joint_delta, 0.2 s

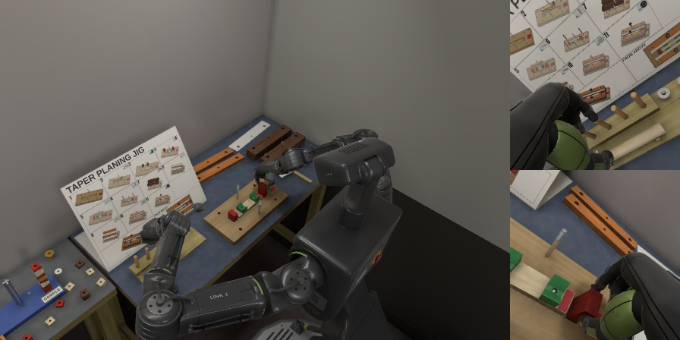R joints 72 59 -82 127 42 -77 72, 452 -205 75, 1 -1 -100, 100 -1 1, 17, tips 15 25 124, 16 68 125, 7 45 63, -10 42 56, -22 42 51. L joints 116 65 -120 119 63 -59 64, 483 270 138, 0 0 -100, -100 0 0, 27, tips 15 -17 124, 15 -76 126, 7 -44 74, -10 -40 66, -22 -39 60. Torso joints 431. Base. Camera -189 710 1204, 44 -58 -68, -75 -65 7

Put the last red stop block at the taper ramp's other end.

R492499497497490505503484t501513497i501487497m500500501r500500500l501500500 L500500500500500500500499t500500500i500500500m500500500r500500500l501500499 B500500500
